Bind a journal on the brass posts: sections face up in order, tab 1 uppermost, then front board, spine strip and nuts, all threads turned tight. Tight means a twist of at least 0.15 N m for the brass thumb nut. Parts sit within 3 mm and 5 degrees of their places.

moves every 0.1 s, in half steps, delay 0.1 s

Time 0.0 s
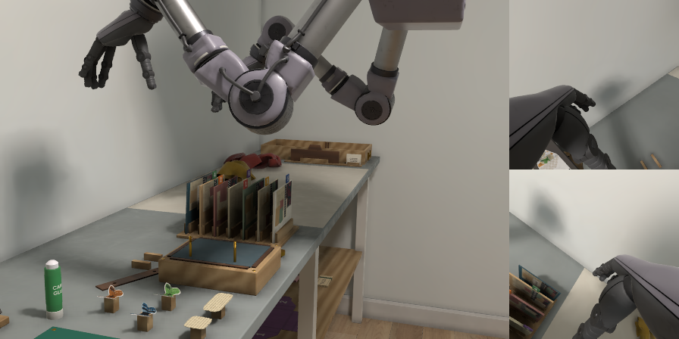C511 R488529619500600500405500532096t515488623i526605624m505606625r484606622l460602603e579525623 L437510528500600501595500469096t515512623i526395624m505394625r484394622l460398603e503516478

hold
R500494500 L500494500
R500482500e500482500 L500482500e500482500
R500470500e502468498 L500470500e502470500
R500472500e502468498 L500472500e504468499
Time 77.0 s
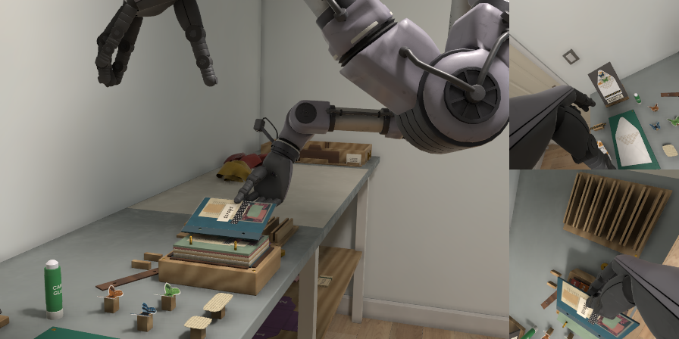C511 R493572540437534430501590543000t515541624i521553625m505551625r489549621l472548609e603523544 L471505423500600501600500497096t515512623i526395624m505394625r484394622l460398603e549510393

hold
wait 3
R497498491496500501500
R495496483493500503500
R491498470489500504500
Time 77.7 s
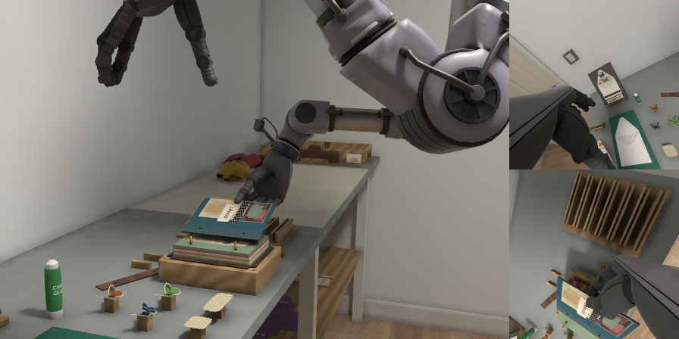C511 R492572539437533429501591542000t515541624i521553625m505551625r489549621l472548609e603523544 L471505423500600501600500497096t515512623i526395624m505394625r484394622l460398603e549510393

R488502463487500504500
R490508466487500504500
R491512472489500504500
R495514485493500503500
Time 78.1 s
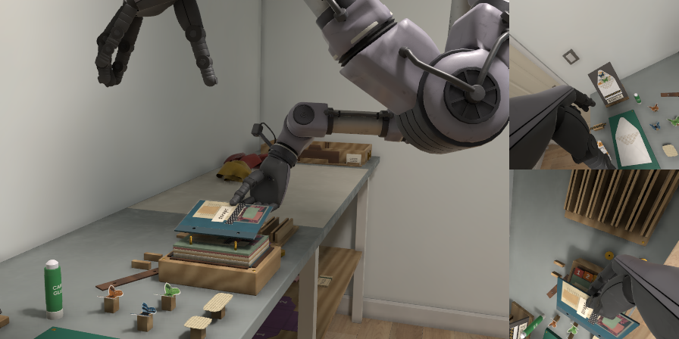C511 R490572532436525427498594534000t515541624i521553625m505551625r489549621l472548609e602524540 L471505423500600501600500497096t515512623i526395624m505394625r484394622l460398603e549510393

R497514493496500501500t506536480
R500516498
R500512498502500498500
R500508498504500499500
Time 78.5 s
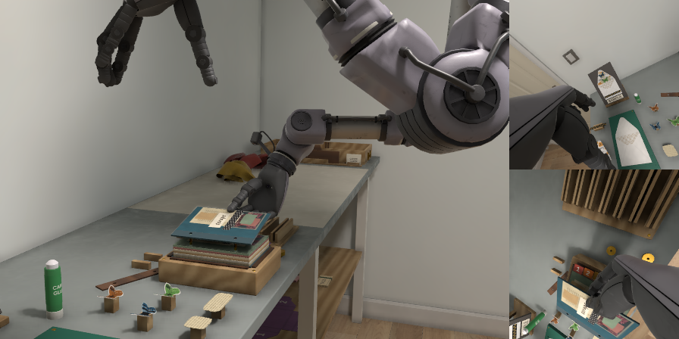C511 R489575530436522426497595531000t515541624i521553625m505551625r489549621l472548609e601524539 L471505423500600501600500497096t515512623i526395624m505394625r484394622l460398603e549510393

R498504498504500499500
hold
R500500500
hold
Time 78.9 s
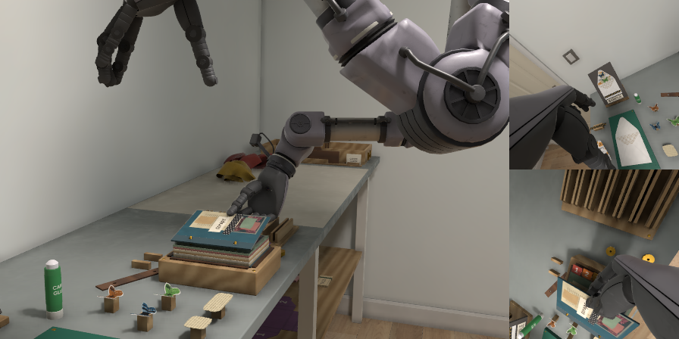C511 R489576529436524427498594533000t515541624i521553626m505551625r489549621l472548609e600525537 L471505423500600501600500497096t515512623i526395624m505394625r484394622l460398603e549510393

hold
Rt504528487i499483492m500493497r500496498
Rt501510497i500494498m500498499r500499499
Rt500499500i500501500m500501500r500501500
Rl500501500
Ri500501500m500501500r500501500l500502500
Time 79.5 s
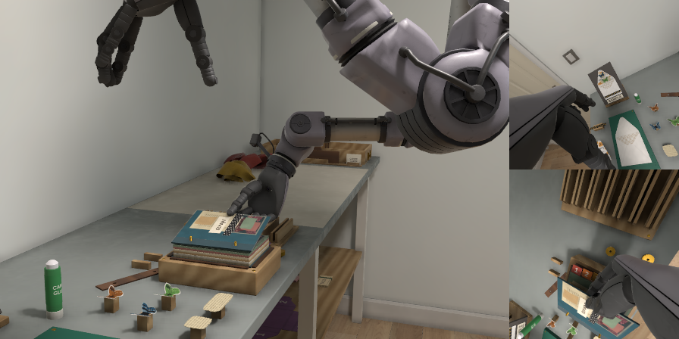C511 R489576529436524427498594533000t515539624i521554626m505552625r489550621l472548609e600525537 L471505423500600501600500497096t515512623i526395624m505394625r484394622l460398603e549510393

Rt500500499i500501500m500501500r500501500
Rt500498500i500503500m500503500r500503500l499504500
Rt500493500i501508500m500509500r499508500l498509501
Rt500490500i501510499m500511500r499513500l497513501
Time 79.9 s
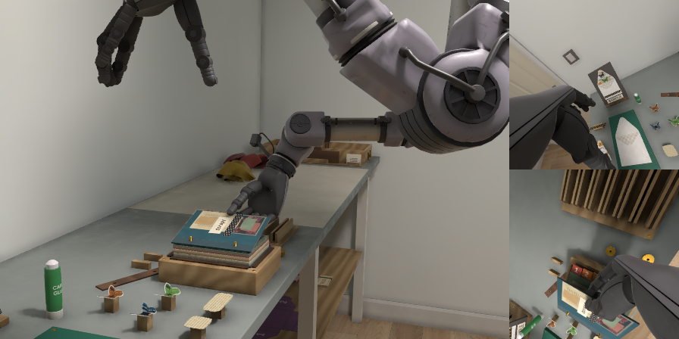C511 R489576529436524427498594533002t515537624i521556626m505554625r489552622l471550609e600525537 L471505423500600501600500497096t515512623i526395624m505394625r484394622l460398603e549510393

Rt500488500i501511499m500512500r499510499l497515501
Rt500488500i501510500m500511500r499510500
Rt500488500i501510500m500511500r499510500l497512500
Rt500490500i501509500m500510500r499512501l498510500
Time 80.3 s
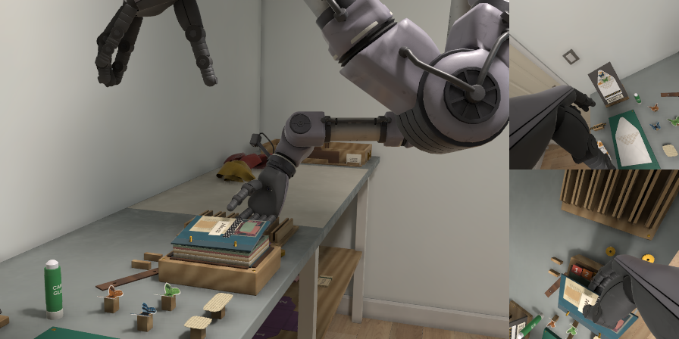C511 R489576530436524427498594533028t515525624i522568625m505567625r488564621l468566610e600525537 L471505423500600501600500497096t515512623i526395624m505394625r484394622l460398603e549510393

Rt500494500m500509500r499512501l498510500
Rm500508500r499513501l498509500
Rr499515500
R502508498502500498500m500506500r499515500l498507499
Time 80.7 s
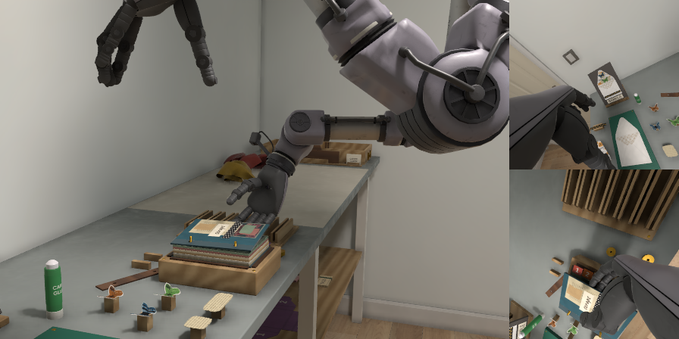C511 R489575530436524427498594533046t515516624i523577625m505576625r487571621l466573610e600525538 L471505423500600501600500497096t515512623i526395624m505394625r484394622l460398603e549510393

R503510496503498494500r499515500l498507499
R501510496506496487500m500505501r499514501l498508499
R501512496513492474500r499514501l498508499
R501514496519490463500
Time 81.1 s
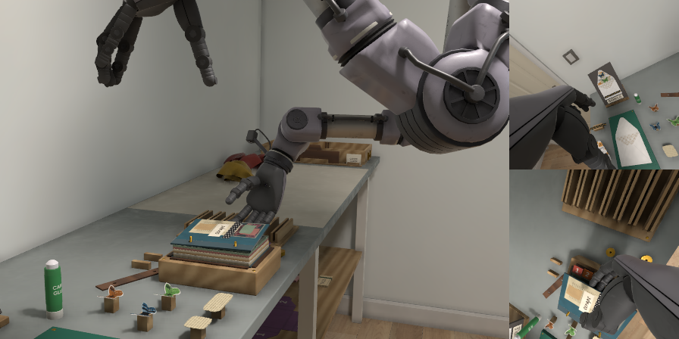C511 R489575530439529426502594535047t515516624i523578625m505578624r487575620l466577610e598525537 L471505423500600501600500497096t515512623i526395624m505394625r484394622l460398603e549510393

R503514496521490461500r499514502l499506499
R504516501521490461500r499514502l500498500
R506516503520492469500r499513502l501496501
R503510509518496481500m500500501r500500501l501495501
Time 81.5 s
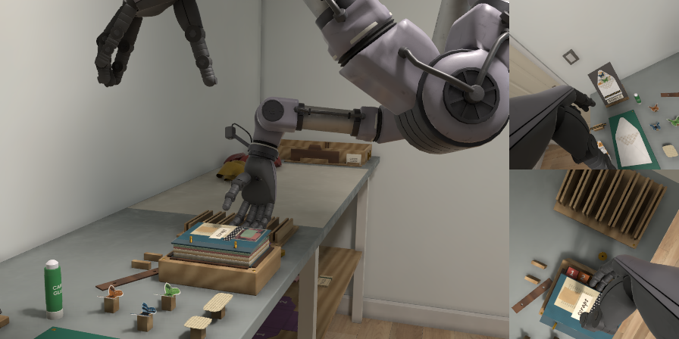C511 R489578530456554429524584549048t515516624i523578625m505580625r486585622l464583609e585524532 L471505423500600501600500497096t515512623i526395624m505394625r484394622l460398603e549510393

R508508522514498488500r500499500
R509500530511498494500r500498500
R503478539511490498500i500503501m500499500r500498499
R498456548512484502500i500501500m500498499r500496499
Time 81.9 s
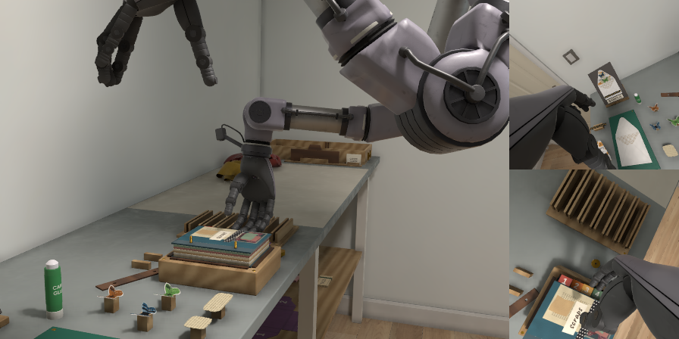C511 R491579534464566434531575558048t515516624i523577625m505580626r486583622l465579610e580524530 L471505423500600501600500497096t515512623i526395624m505394625r484394622l460398603e549510393

R489440559515476507500r500496499
R487432561517470507500r500497500
R485428560517468507500
R486432554517470507500
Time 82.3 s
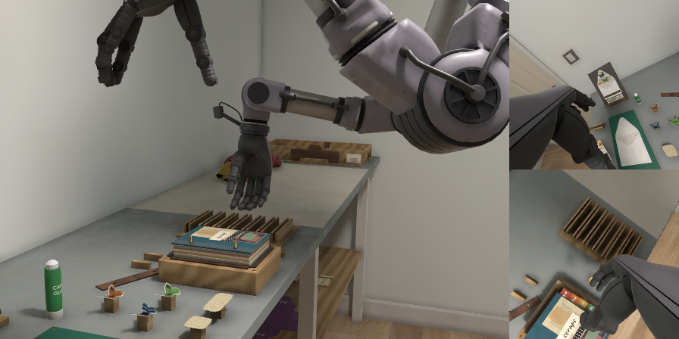C511 R490570544471571436521571568047t515516624i523578625m505578625r486579621l465578610e578522539 L472505423500600501600500497096t515512623i526395624m505394625r484394622l460398603e549510393

R491452539511476504500
R493468525508484501500
R496484513
hold
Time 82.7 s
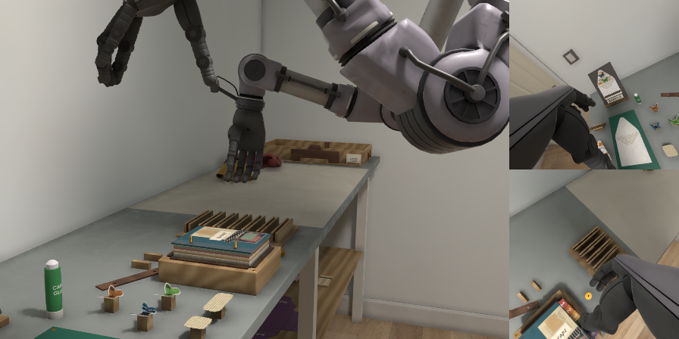C511 R488558554481576438504563577047t515516624i523578625m505578625r486578622l465578610e575520546 L471505423500600501600500497096t515512623i526395624m505394625r484394622l460398603e549510393

hold
R500502500500500502500
hold
B501503503
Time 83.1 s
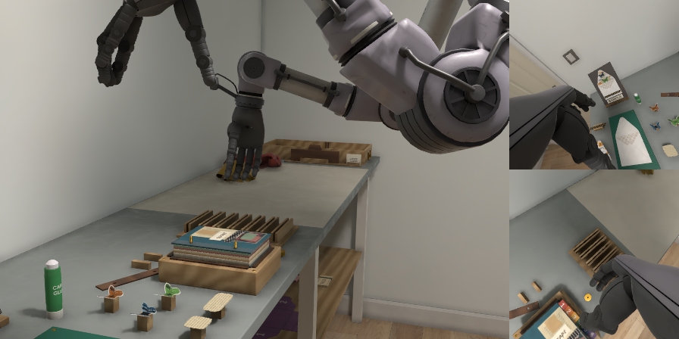C511 R487556555481577439502562578047t515516624i523578625m505578625r486578622l465578610e575520546 L471505423500600501600500497096t515512623i526395624m505394625r484394622l460398603e549510393

B505513511
B509528523
B513542534
B516552543
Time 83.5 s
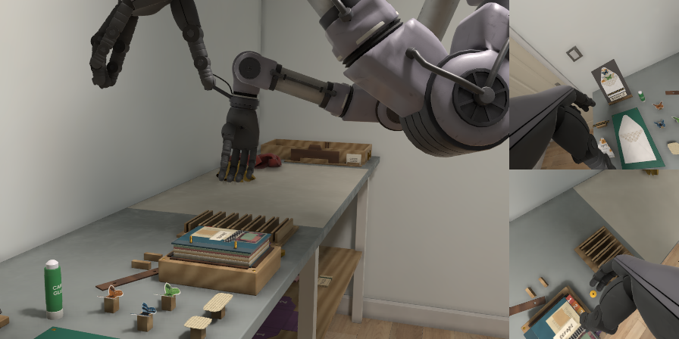C511 R483556547483577438499562578047t515516624i523578625m505578625r486578622l465578610e571520540 L471505414500600501600500500096t515512623i526395624m505394625r484394622l460398603e549510386

B517556546
B517557547
B516551542
B514543536
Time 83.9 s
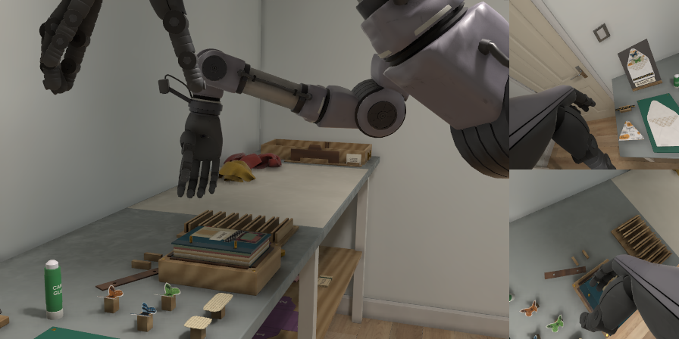C511 R466557506491577436489563577047t515516624i523578625m505578625r486578622l465578610e555520512 L472504373499600501599500513096t515512623i526395624m505394625r484394622l460398603e554510356

B510531526
B504515513
R503498509
hold
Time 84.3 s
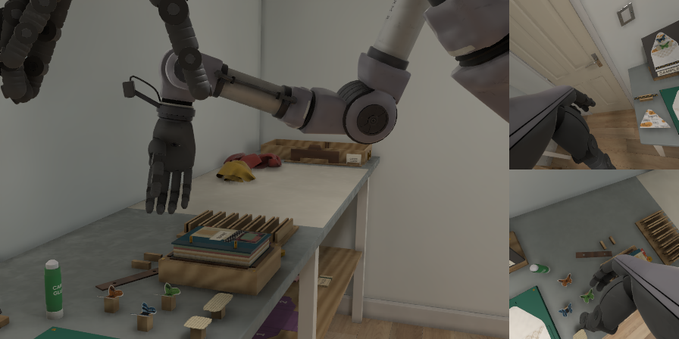C511 R459557481496577436483563576047t515516624i523578625m505578625r486578622l465578610e546520494 L475504349499600501598500521096t515512623i526395624m505394625r484394622l460398603e558510338

hold
hold
hold
hold
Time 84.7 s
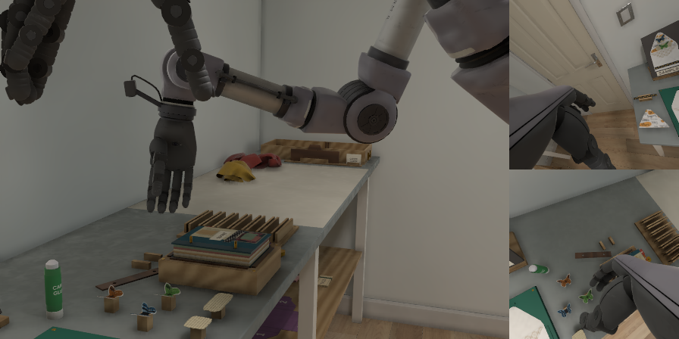C511 R459556482496577436483563576047t515516624i523578625m505578625r486578622l465578610e547520494 L476505349500600501598500521096t515512623i526395624m505394625r484394622l460398603e558510339

hold
Rt500497501i501505501m500494498r500498500
Rt499488502i501514502m500482487r501484493l501494500
Rt500478500i502522500m500470469r502469477l506473490
Rt500476498i502521498m500472455r502465453l508459469
Ri502514498m500484464r501479455l506467455
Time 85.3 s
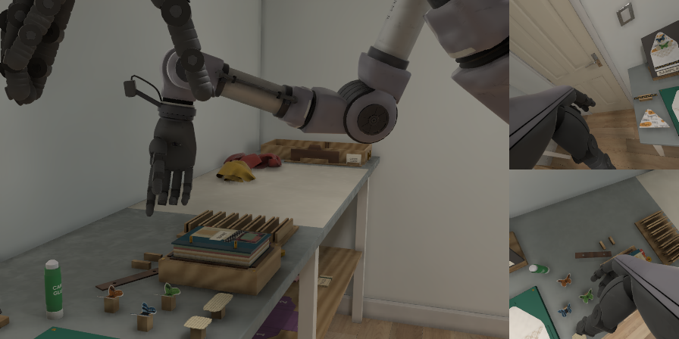C511 R459556482496577436483563576055t514505626i524591627m505559612r488562614l467569609e547520494 L476505349500600501598500521096t515512623i526395624m505394625r484394622l460398603e558510339

Rm500495480r500492471
Rm500500493l500500481
Rr500500495l500500494
Rt500505501i499496501l500501495
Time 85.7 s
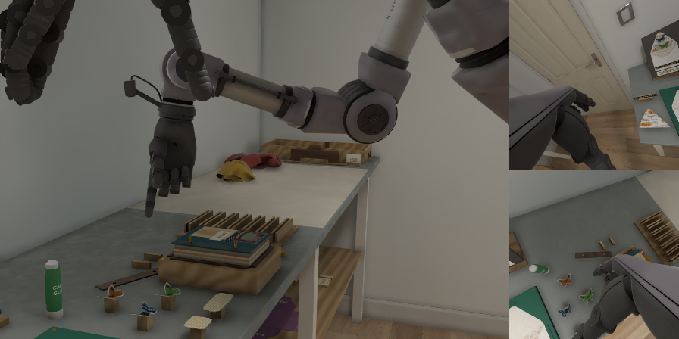C511 R459556482496577436483563576071t515488623i526605625m505544575r489539570l473537563e547520494 L476505349500600501598500521096t515512623i526395624m505394625r484394622l460398603e558510339

R497502504502498500500t500508501i499493501
R492506509506496501500t500511501i499490501
R483512517514492502500t500511500i499490500
R475518526520488504500t500511496i499490497
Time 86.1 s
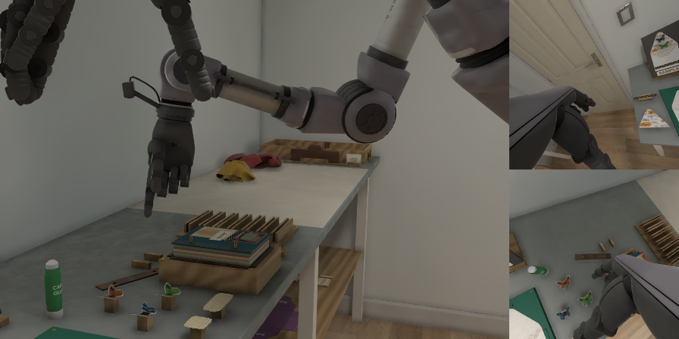C511 R458557483497579439481560578057t515498624i525596626m505544575r489540566l473538559e546520494 L476505349500600501598500521096t515512623i526395624m505394625r484394622l460398603e558510339

R470524533526484505500t500511491i499490493
R464530540532480506500t500511486i499490488
R460534542533478506500t500510487i499490486
R460534544535478508500t500510492i499490491
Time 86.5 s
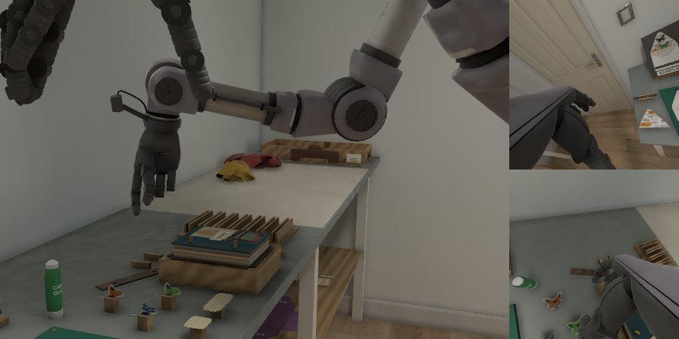C511 R451563492502589455469543585035t515513614i524581617m505544575r489540566l473538559e541519491 L476505349500600501598500521096t515512623i526395624m505394625r484394622l460398603e558510339

R459534546535478508500t500501500i500499500
R462534542535478508500t501509498i500491497m500500498r500500498l500500499
R465536538531480508500t500503499i500498499m500499500r500500499l500500501
R472538534528482505500t500501498i500499497l500500501
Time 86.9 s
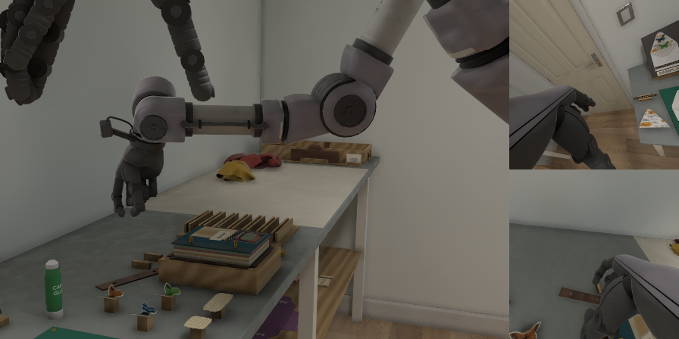C511 R443571502503598479453520586023t516520609i523573611m505544574r489540565l473538559e536517488 L476505349500600501598500521096t515512623i526395624m505394625r484394622l460398603e558510339

R479540527523486506500t500499500i500501500m500500501r500500501l500500501
R488546520517490505500t500505499i499492498m500500499r500500499l500500499
R498550512511494504500t500499500i500499500m500501500r500500501l500500499
R503550507508496503500t500499500i500500501
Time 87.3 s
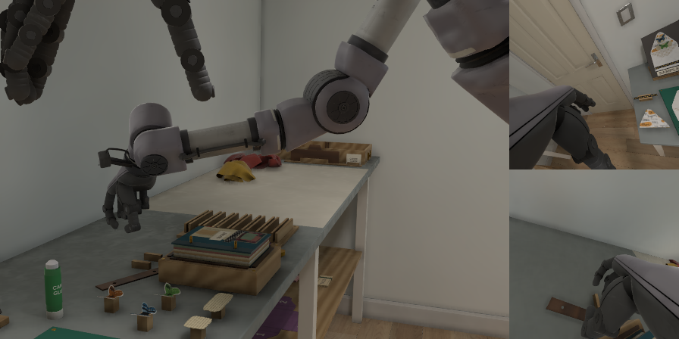C511 R439580508502600494444506583018t516523608i523569609m505543574r489540565l473538559e533515486 L476505349500600501598500521096t515512623i526395624m505394625r484394622l460398603e558510339

R506550501506496503500m500500501
R508550501506498501500
R508544503504498501500
R504538503504498501500
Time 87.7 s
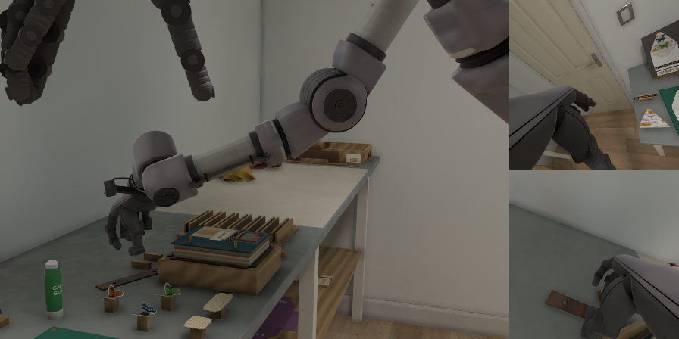C511 R441591509501600499442502582022t515521608i523572610m505544575r489540566l473538559e532515484 L476505349500600501598500521096t515512623i526395624m505394625r484394622l460398603e558510339

R504526503
R502518500
hold
R500502500
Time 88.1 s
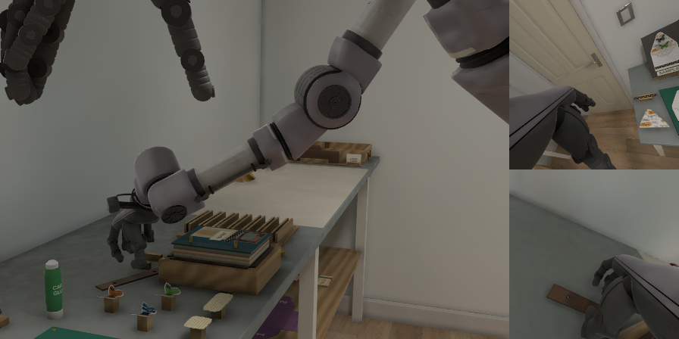C511 R441596509501600500442501581022t515521608i523572610m505544575r489540566l473538559e529513483 L476505349500600501598500521096t515512623i526395624m505394625r484394622l460398603e558510339

hold
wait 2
R502502502
R506508503
R509514504502500502500
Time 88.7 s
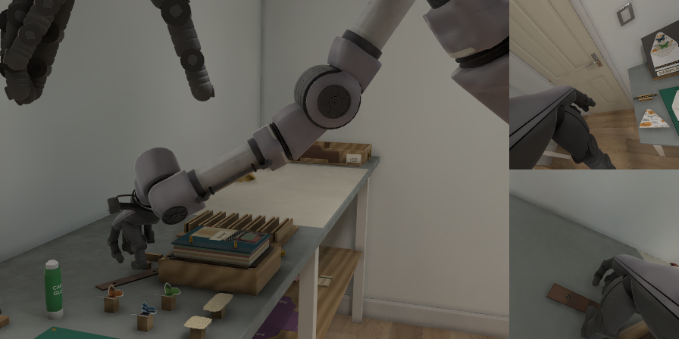C511 R441597509501600500442501581022t515521608i523572610m505544575r489540566l473538559e529513483 L476505349500600501598500521096t515512623i526395624m505394625r484394622l460398603e558510339

R511518504
R511520504
R508518503
R504516503
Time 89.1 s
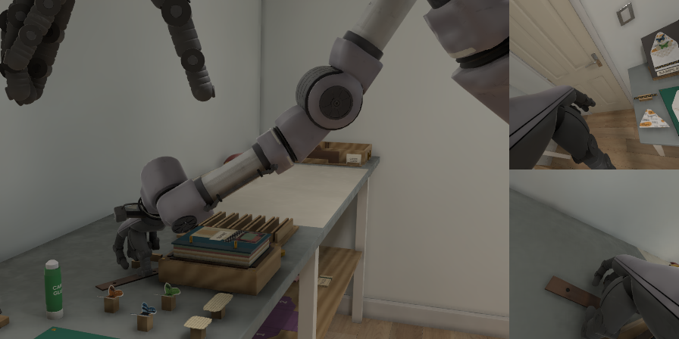C511 R444601510500600501442499581022t515521608i523572610m505544575r489540566l473538559e530514483 L476505349500600501598500521096t515512623i526395624m505394625r484394622l460398603e558510339

R500512500
R500508500
R500506500
hold
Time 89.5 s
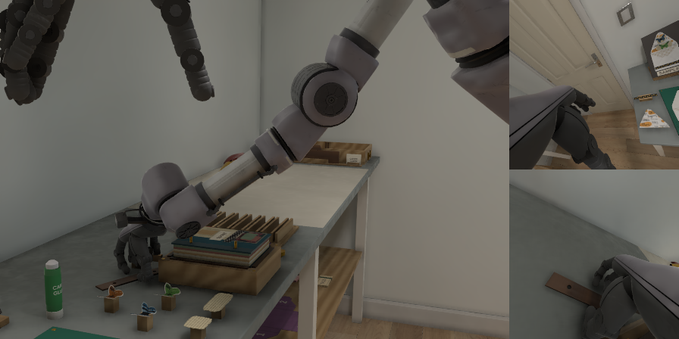C511 R444603510500600501442499581022t515521608i523572610m505544575r489540566l473538559e528513483 L476504349500600501598500521096t515512623i526395624m505394625r484394622l460398603e558510339

hold
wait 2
R500502500
hold
R500502500
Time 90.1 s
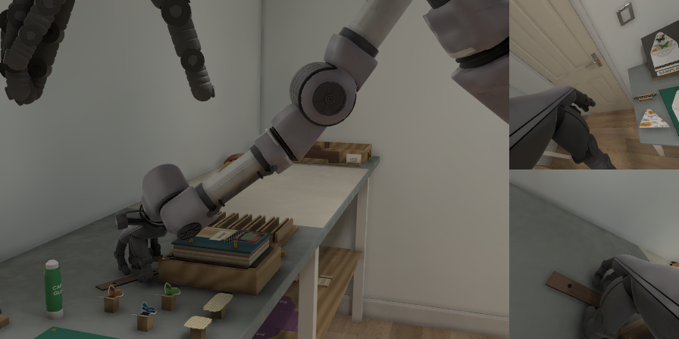C511 R444604510500600500442499581022t515521608i523572610m505544575r489540566l473538559e527512483 L476505349500600501598500521096t515512623i526395624m505394625r484394622l460398603e558510339

R500504500
hold
Ri500501500
Rt500501500
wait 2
Rt500504500i500497500
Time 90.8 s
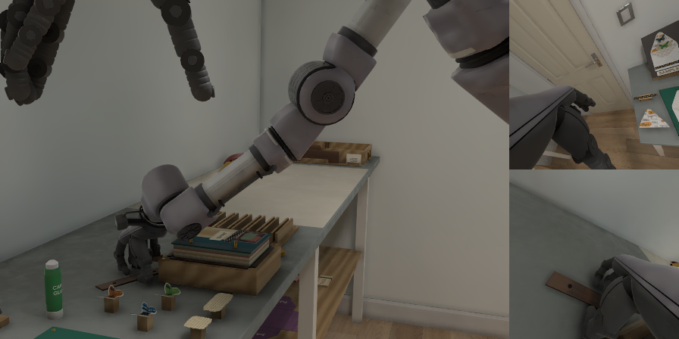C511 R444604510500600500442499581022t515521608i523571609m505544575r489540566l473538559e527512483 L476505349500600501598500521096t515512623i526395624m505394625r484394622l460398603e558510339

Rt500505500i499496500
hold
Ri500496501
Ri500496501
Ri500496501
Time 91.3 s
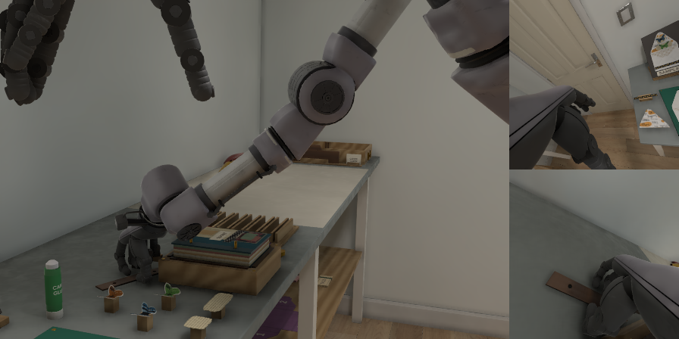C511 R444604510500600500442499581015t515526608i523567609m505544575r489540566l473538559e527512482 L476505349500600501598500521096t515512623i526395624m505394625r484394622l460398603e558510339

Rt500502500i500495500
Rt500503500i500495500
Rt500504500i500495500
Rt501500500i500499500m500500499
Rt501503499i500497498m500500498r500500498l500500499
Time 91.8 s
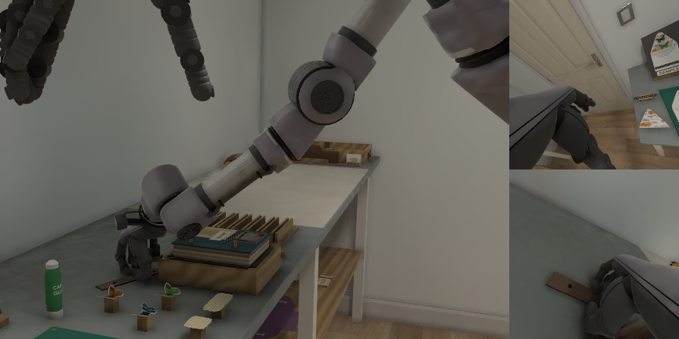C511 R444604510499600501442499581011t515527608i522562610m505544575r489540566l473538559e527512483 L476504349500600501598500521096t515512623i526395624m505394625r484394622l460398603e558510339

Rm500500497r500500497l500500498
Rt500505499i499495498m500500497l500500497
Rm500500497r500500497
Rt500504499m500500497r500500497l500500498
Rm500500497l500501498
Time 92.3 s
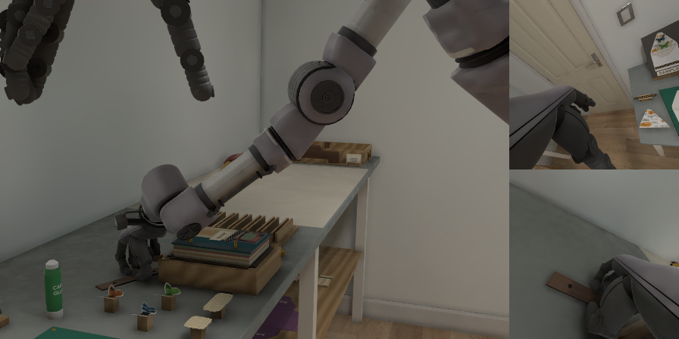C511 R444604510500600500442499581010t515527608i522562610m505544571r489540563l473538556e527512482 L476505349500600501598500521096t515512623i526395624m505394625r484394622l460398603e558510339

hold
Rm500500498r500501499
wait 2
R502498498
R502496498
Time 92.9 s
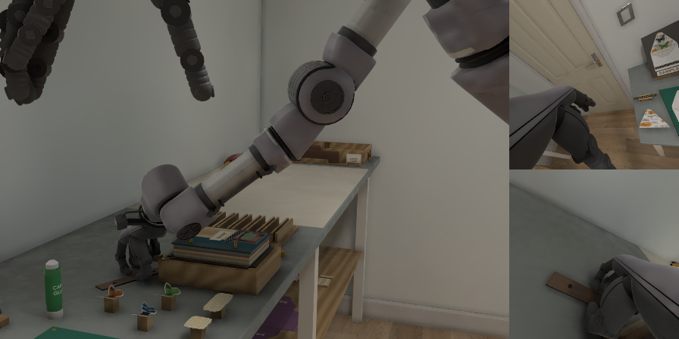C511 R444604510500600500442499581010t515527608i522562610m505544567r488541560l473539554e526512482 L476505349500600501598500521096t515512623i526395624m505394625r484394622l460398603e558510339

R500488500
R498478502t501506498m500500499r500500499l500500499
R497464504t501507498i499493497m500501498r500501498l500501498
R498452502
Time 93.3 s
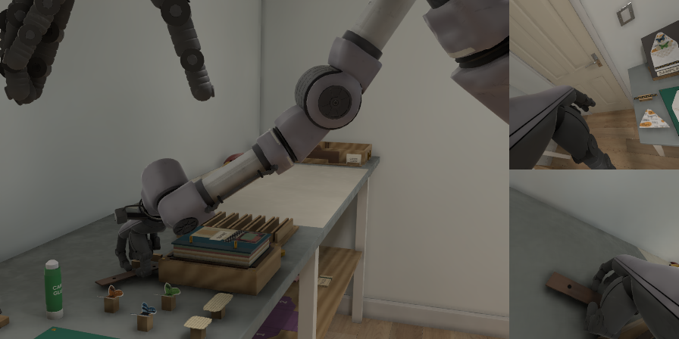C511 R444601510500600500442499581010t515527608i522561610m505544567r488541560l473539554e529514483 L476504349500600501598500521096t515512623i526395624m505394625r484394622l460398603e558510339

R496436501t501508497i499492496m500500497r500501497l500501498
R494428501
R495424503500502500500
R502428502498506500500
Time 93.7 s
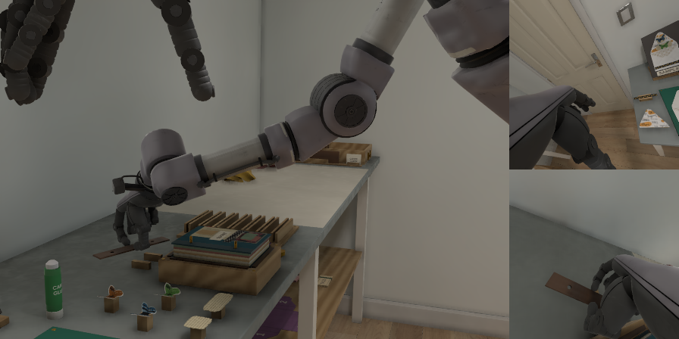C511 R443586511499600500442499581010t515527609i522561610m505544564r488542557l472540552e536517486 L476504349500600501598500521096t515512623i526395624m505394625r484394622l460398603e558510339

R516444499498518500500t502508497m500501499l500501499
R531458497500530500500
R549472497500542498500
R562484497500552498500
